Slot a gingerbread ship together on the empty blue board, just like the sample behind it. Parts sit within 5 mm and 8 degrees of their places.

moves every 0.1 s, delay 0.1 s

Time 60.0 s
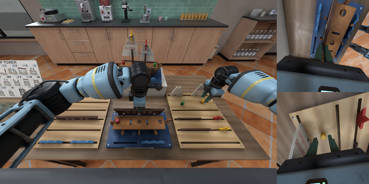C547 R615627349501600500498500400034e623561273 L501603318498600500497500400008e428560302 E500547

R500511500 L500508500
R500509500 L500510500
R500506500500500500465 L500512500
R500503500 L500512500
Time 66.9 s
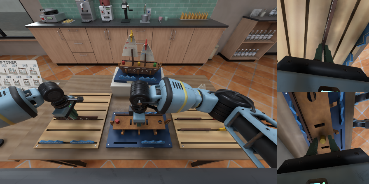C547 R502615307500600501497501400034e579567297 L408625321499600499497499400008e364559260 E500547

R501485500 L503469499e498487501
R507486504 L512460497
R516491509 L525455494
R529496516 L539458491
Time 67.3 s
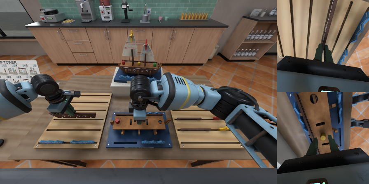C547 R504609308500600501497501400034e582564297 L411611320499600500498500400008e364554262 E500547

R541499522 L549466488
R549501526 L555475486
R553504528 L558482486e524499534
R554505530 L559488486e528499536
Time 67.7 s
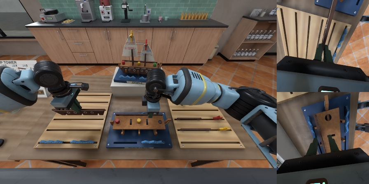C547 R519609316500600501497501400034e593562293 L429599315499600500497500400008e369554270 E500547

R554506530e535493484 L560492485
R554507530 L561495485
R555509529 L560497485
R554510529 L561500485e547500533
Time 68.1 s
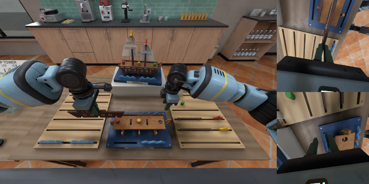C547 R546612330500600500498500400034e611560284 L458594308498600500497500400008e389554289 E500547

R554512529 L561502485e549491531
R550513527 L558504485e550492526
R545516524 L555506485e551500521
R535516520 L549506488e547504516
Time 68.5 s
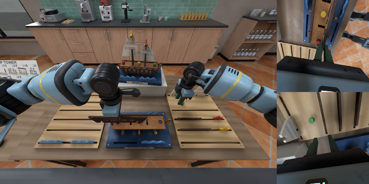C547 R566617340500600500497500400034e616560280 L480596302498600500497500400008e406552298 E500547

R526519514 L541508490
R515517508 L530508493
R505512504 L520508495
R500508501 L510510497
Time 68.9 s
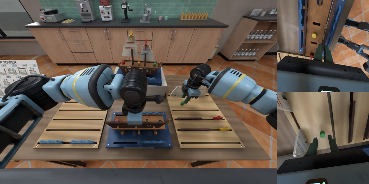C547 R578624346500600500498500400034e616561279 L498598297498600500497500400008e423554303 E500547

L504510499
L501507500
L500503500
hold
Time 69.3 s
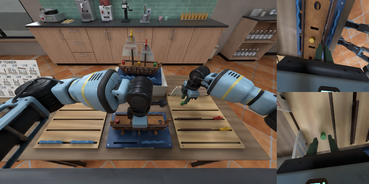C547 R579626346500600500498500400034e616562279 L501603296498600500497500400008e426556303 E500547

hold
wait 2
R500505499 L500502500
R500509499 L500505500
R500512499 L500507500
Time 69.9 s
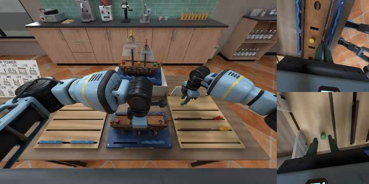C547 R578626346500600500498500400034e616563279 L501603296498600500497500400008e426557303 E500547

R500512500 L499508500
R500510500 L499510500
R500506500500500500465 L500512500
L500512500
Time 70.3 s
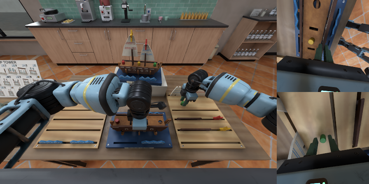C547 R579631346500600500498500400034e616565279 L500607296498600500497500400008e426559302 E500547

L500512500
R500500500 L500512501
L500511501
L500511500
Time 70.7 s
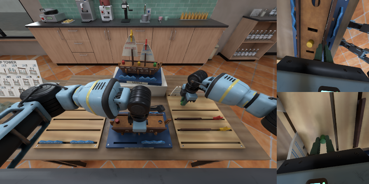C547 R579632346500600500498500400018e615565279 L500612297498600500497500400008e425562302 E500547

L500510499
L500506500
hold
L500500500
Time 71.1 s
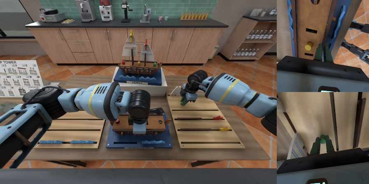C547 R579632346500600500498500400018e615565279 L500616297498600500497500400008e425564301 E500547

hold
L500500500500500500512
hold
hold
hold
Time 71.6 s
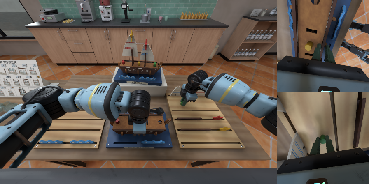C547 R579632346500600500498500400018e615565279 L500616297498600500497500400020e425564301 E500547

R500499500 L500499500
R500495500 L500494500
R498490499 L499488500
R492483493 L491483499
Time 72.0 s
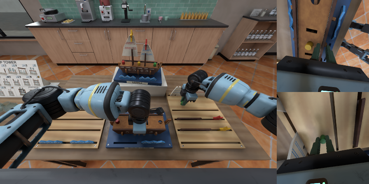C547 R578631346500600500498500400018e616564279 L500615297498600500497500400020e425563301 E500547

R485478487 L480482497
R476471479 L463487495e464489493
R467467472 L449493493
R461466467 L440499492
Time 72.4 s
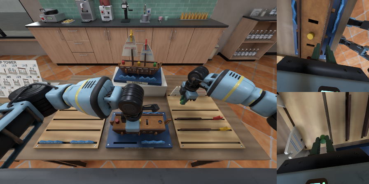C547 R570620339500600501498501400018e618560278 L489608296498600501497501400020e410559299 E500547

R459468464 L436504491
R458469463 L436506492
R457472463 L437509492
R455478462 L437512491
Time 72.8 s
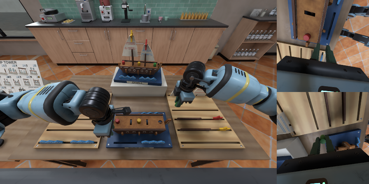C547 R555608327500600501497501400018e617558280 L465609293499600500497500400020e390559289 E500547

R456484462 L438514491e450491446
R461497466e480500515 L444517492e459490448
R468510472e481505511 L452518494
R480520482 L464520495
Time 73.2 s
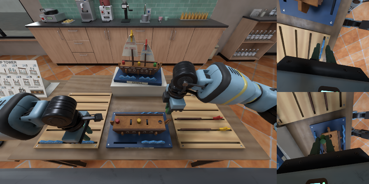C547 R536601311500600501497501400018e609557286 L440615289499600500497500400020e367555266 E500547

R490525492 L476520497
R497522497 L488518499
R500513499 L496512500
R500506500 L500506500
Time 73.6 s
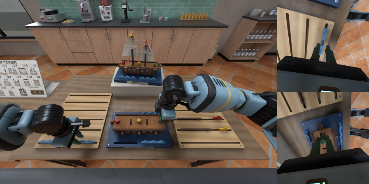C547 R530611306500600500497500400018e605562287 L428624288499600499497499400020e361555255 E500547

hold
hold
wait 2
R500502500 L500505500
R500505501 L500511500
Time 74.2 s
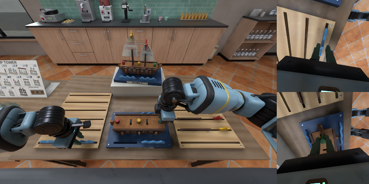C547 R530612306500600500497500400018e605563287 L428625288499600499498499400020e361556255 E500547

R500507501 L500516500
R500507500501499500500 L500516500
R500507500 L500512500
R500506500500500500500 L500507500
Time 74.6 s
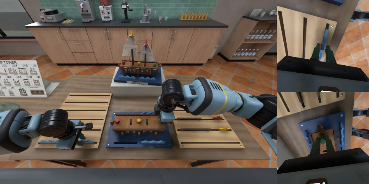C547 R530615306500600501498501400018e605565286 L428632288499600499498499400020e362558256 E500547

R500504500 L500503500
hold
hold
L500500500500500501480
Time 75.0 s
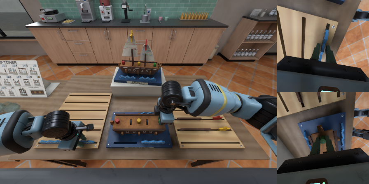C547 R530616307500600501498501400018e605565287 L428633288499600499498499400020e362559256 E500547

hold
hold
hold
hold
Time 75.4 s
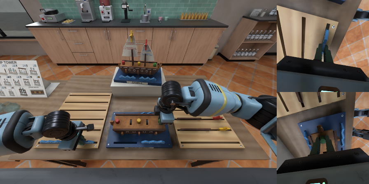C547 R530616307500600501498501400018e605565286 L428633288498600499498499400007e362559256 E500547

hold
R500502500500500500516
hold
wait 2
R499496500 L500497500
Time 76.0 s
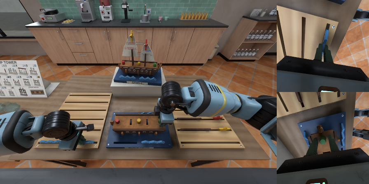C547 R530617307500600501498501400034e605565286 L428633288498600499498499400007e362559256 E500547

R500490500 L500492500
R501482500500500501500 L501482501
R504475501500500502500 L502470503
R513475503500500505485 L508462509
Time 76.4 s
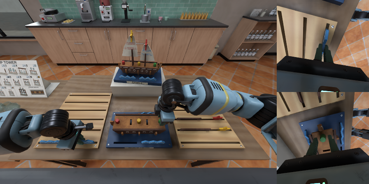C547 R530613307499600501498501400034e606564287 L428629288498600500498500400007e362558256 E500547

R527483506500500508500 L518458518
R541494510500500513500 L529459528500500500500
R550506512499500518500 L535465534e527492546
R553515513499500520500 L539473537
